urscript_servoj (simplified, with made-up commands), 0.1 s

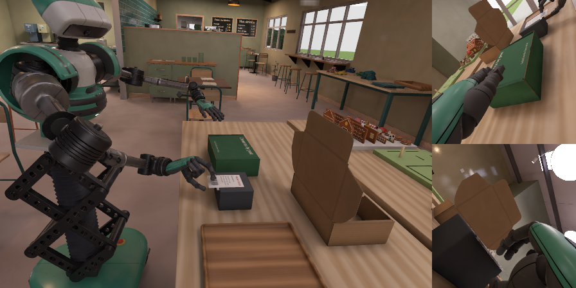R joints 76 48 -118 113 -34 -99 104, 524 -225 878, 74 -44 -52, 59 5 80, 34, tips 15 20 124, 24 69 126, 6 70 125, -10 40 66, -22 39 59. L joints 42 70 -43 90 121 -49 -63, 529 300 897, 17 -26 -95, -53 79 -31, 30, tips 55 -104 75, 26 -144 96, 5 -153 102, -18 -145 97, -40 -123 85. Torso joints 255. Base. Camera 496 -935 1315, 6 92 -39, 100 -5 5
right: servoj([1.3233, 0.8337, -2.0588, 1.9799, -0.5900, -1.7285, 1.8149])
right: rq_move(164)
right: set_thumb([0.015, 0.020, 0.124])
right: set_index([0.024, 0.069, 0.126])
right: set_middle([0.006, 0.070, 0.125])
right: set_ring([-0.010, 0.040, 0.066])
right: set_little([-0.022, 0.039, 0.059])
left: servoj([0.7372, 1.2220, -0.7529, 1.5676, 2.1141, -0.8605, -1.1016])
left: rq_move(175)
left: set_thumb([0.055, -0.104, 0.075])
left: set_index([0.026, -0.144, 0.096])
left: set_middle([0.005, -0.153, 0.102])
left: set_ring([-0.018, -0.145, 0.097])
left: set_little([-0.040, -0.123, 0.085])
set_torso([0.255])
set_base([0.000, 0.000, 0.0000])

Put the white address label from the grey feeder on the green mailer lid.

right: servoj([1.3193, 0.8125, -2.0383, 1.9253, -0.5783, -1.6945, 1.8298])
right: rq_move(199)
right: set_thumb([0.016, 0.032, 0.121])
right: set_index([0.023, 0.061, 0.124])
right: set_middle([0.006, 0.061, 0.122])
right: set_ring([-0.010, 0.041, 0.064])
right: set_little([-0.021, 0.040, 0.057])
left: servoj([0.7280, 1.2338, -0.7315, 1.5360, 2.1475, -0.9000, -1.1462])
left: rq_move(177)
left: set_index([0.026, -0.143, 0.096])
left: set_little([-0.040, -0.123, 0.086])
set_base([0.000, 0.000, 0.0001])
